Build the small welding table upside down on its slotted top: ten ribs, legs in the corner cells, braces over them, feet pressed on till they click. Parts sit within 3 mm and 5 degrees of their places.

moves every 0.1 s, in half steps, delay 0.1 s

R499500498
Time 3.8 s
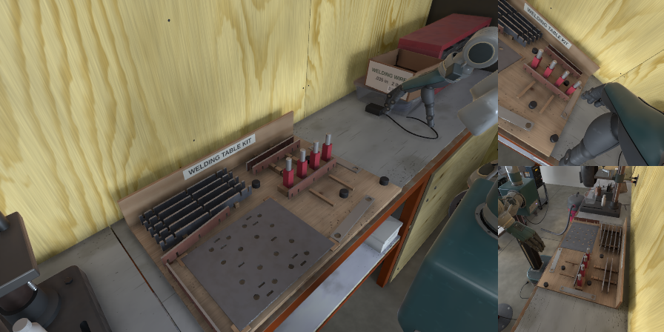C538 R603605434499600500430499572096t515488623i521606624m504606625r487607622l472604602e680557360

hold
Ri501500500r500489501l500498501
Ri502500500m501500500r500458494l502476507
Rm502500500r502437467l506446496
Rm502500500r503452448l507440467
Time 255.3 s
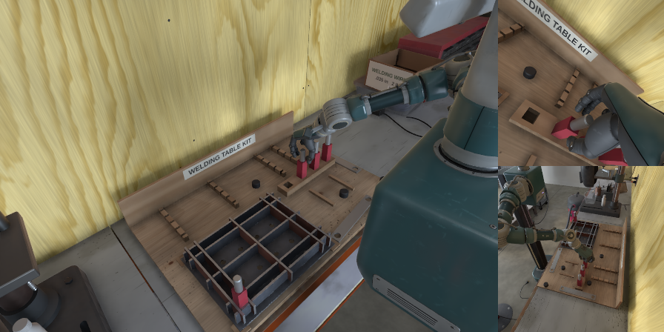C538 R537656460500600500436500577040t515518625i523573626m506573625r490540566l479539560e630577427

R501520497t500504500i500495500m500495500
R501508497t500505500i500495500m500495500
Rt500505500i500495500m500495500
Rt500505500i500494500m500495500
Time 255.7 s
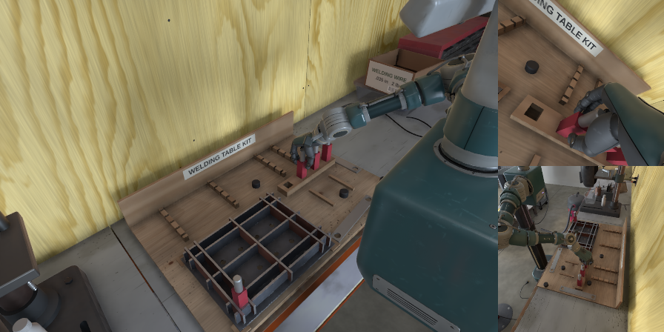C538 R537661460499600501436499576028t515523625i523566626m506567625r490540566l479539560e628578428

Rt500505500i500494500m500495500
Rt500502499i500498499m500499499
Rt501512497i499495498m500496498r500500499l500500498
Rt502522493i499490496m500491496r500500497l501500497
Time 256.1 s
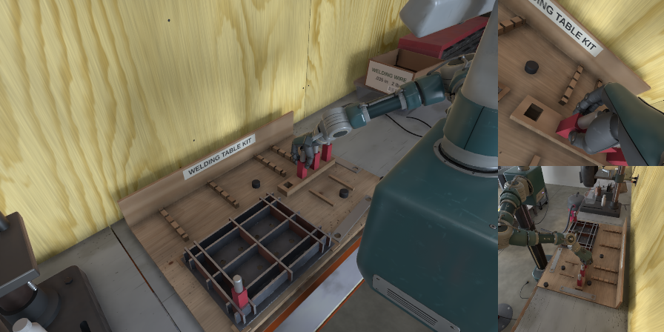C538 R537661460499600501436499576022t515526625i524563626m506564625r490540566l479539560e628578428

Rt503528490i498487495m499488494
Ri498486495r500500497l501501497
Rm499487495r500500497
R499486496i498486495l500500498
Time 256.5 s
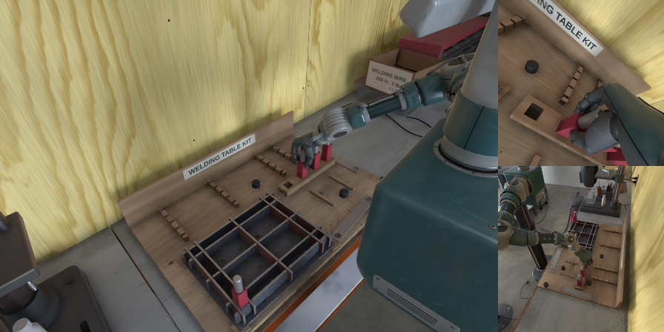C538 R537661460499600501436499577019t515528624i524563625m506563625r490540563l479539557e628578428

R501464497r500500497l500500498
R498442497
R497428495500496500500r500501497l500501498
R480434480500486500500
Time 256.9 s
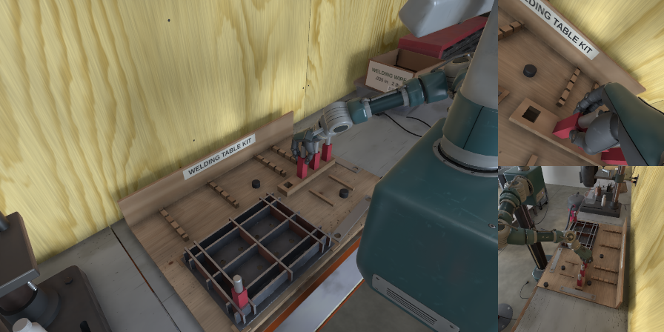C538 R538655460499600501436499577019t515528624i524563625m506563625r490540559l479540554e630577427

R455456458500474500500e485486510
R436478439500466500500r500501499l500501499e464490519
R430490434500464500500e457494522
R429496432500464500500
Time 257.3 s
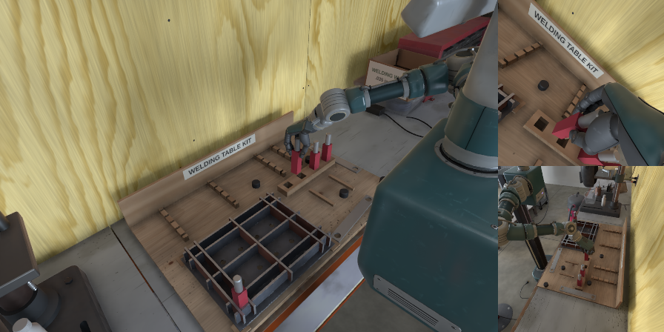C538 R527645451499600500422499562019t515528624i524563625m506563625r490541557l478541552e625574429

R430496431500464500500r499501499l500501499
R430496431500464500500
R430496431500464500500
R429496432500464500500e434494520
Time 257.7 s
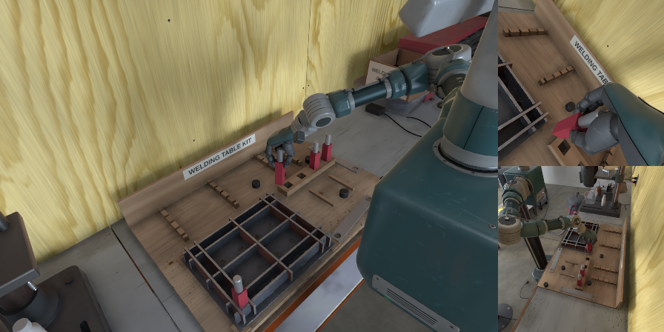C538 R512645437499600500408499539019t515528624i524563625m506563625r490542556l478542551e613574434

R429494432500464500500e430490518
R429494432501464502500e428492514
R430496431498464501500
R430496431498464501500
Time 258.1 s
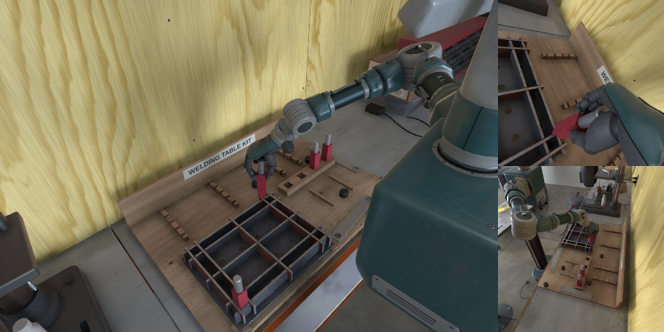C538 R499645424499600501401499516019t515528624i524563625m506563625r490542556l478542551e601573437

R430494431500464500500
R430494431501464502500
R429494432501464502500
R430496431500464500500e414496490
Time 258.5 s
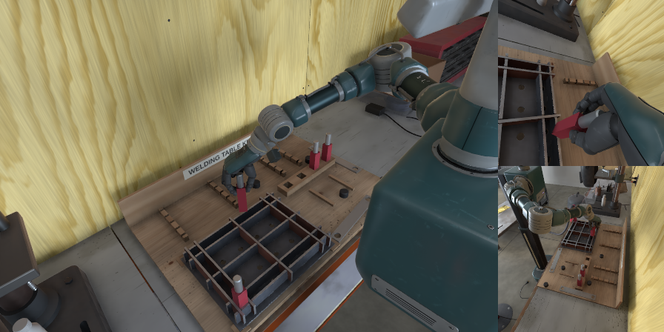C538 R484644410499600500401499489019t515528624i524563625m506563625r490542556l478542551e583572437

R430496431498464501500e413498485
R430496431498464501500e417504480
R430496431500464500500
R431494433501464502500
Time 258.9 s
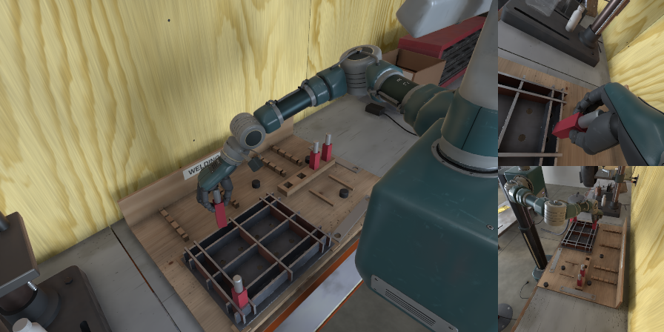C538 R469644395499600499407499463019t515528624i524563625m506563625r490542556l478542551e564572434

R432498434501464502500
R444504444500468500500
R463516459500476500500
R483518478501486502500
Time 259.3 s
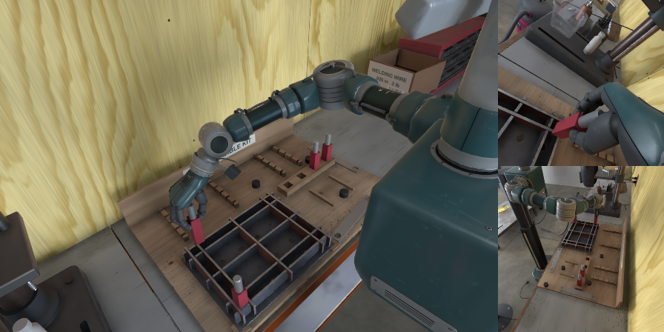C538 R454644382500600500420500440019t515528624i524563625m506563625r490542556l478542551e548578426

R494508492
hold
hold
hold
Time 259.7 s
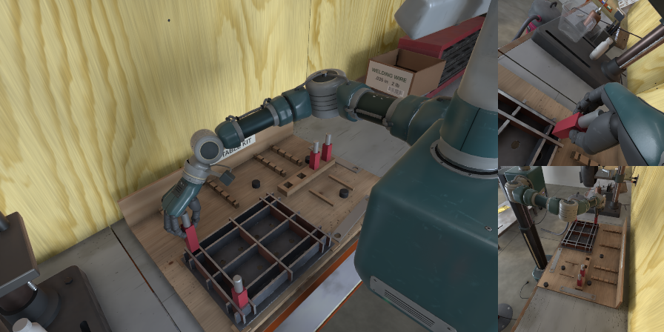C538 R452646380499600500424499435019t515528624i524563625m506563625r490542556l478542551e545581424

hold
R501512497
R502524499502500499500e495506496
R501524497
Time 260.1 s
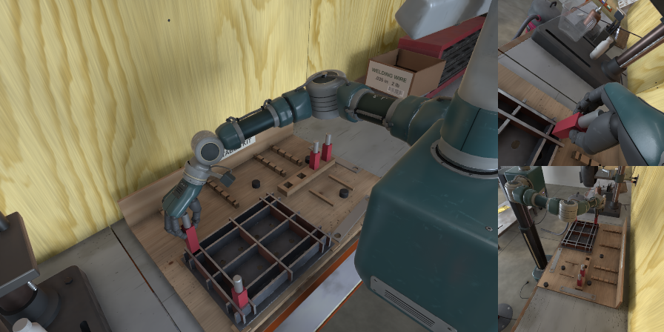C538 R452648380499600500424499435019t515528624i524563625m506563625r490542556l478542551e545582424

R499514498
R501520497
R501530497
R499534496
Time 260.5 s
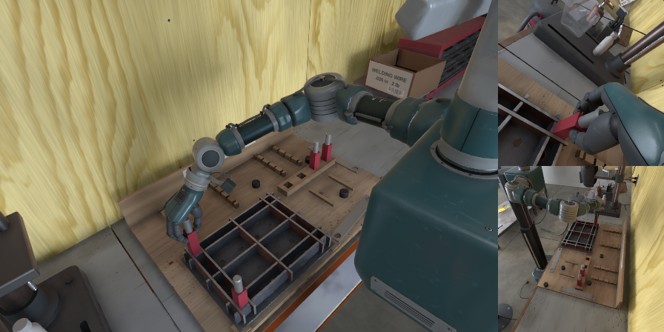C538 R452653380499600501424500435019t515528624i524563625m506563625r490542556l478542551e544584423

R499532496t502526491m500487494r500501500
R501524497
R502518496
R499510496
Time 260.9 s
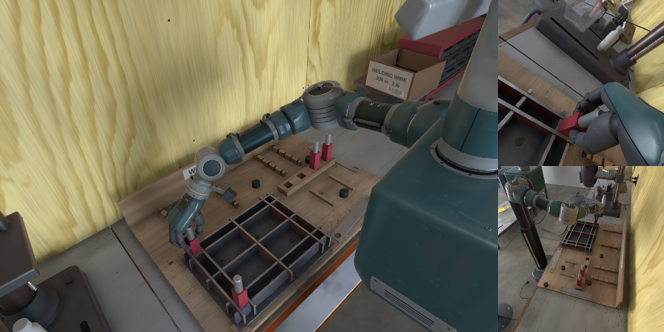C538 R452660380500600501424500435019t515528624i524562625m507563625r490543556l478542551e543588422

hold
R501504497
hold
Rt501520494i498489497m499490496
Rt500507498i499496499m500497499
R501502497t500499500i500501500m500501500
Rt500499500i500502500
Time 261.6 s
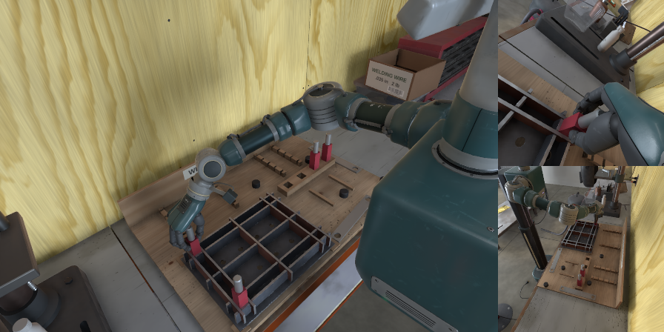C538 R452660380499600501424500435020t515527624i523562625m507563625r490543556l478542551e543589422

Rt500499500i500502500m500502500
Rt500499500i500502500m500503500
Rt500496500i500506500m500506500r500499501l500499501
Rt500495500i500507500m500507500r500500503l500500503
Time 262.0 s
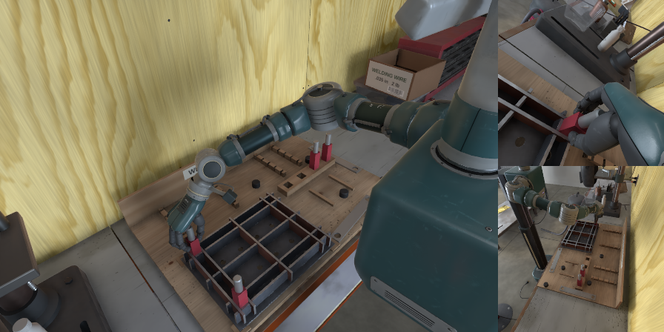C538 R452660380499600501424500435026t515525624i524565625m507566625r490543556l478542551e544589422

Rt500497500r500499504l500499504
Rl501498506
R501490497t500497500i500504500m499504500r500497504l501498504
R501474497t500491500i500510500m499509500r500498504
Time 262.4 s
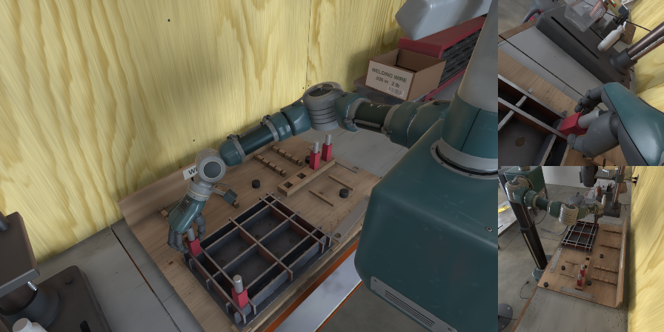C538 R452660380499600501424500435036t515521624i524572625m507572625r490542560l478541556e544589422

R501458497t500490500i500511500m500510500l500500502
R501450497i500507500m500507500r500500502e502468506
R501448497r500500502l501500501
R501444497
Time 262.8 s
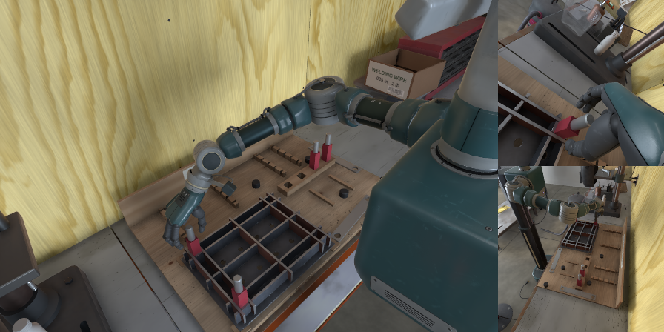C538 R452653380499600501424500435056t515512624i524582625m506582625r490540564l478540559e544584423

R509438506
R523428521500502500500
R543434536e548460528
R559452549
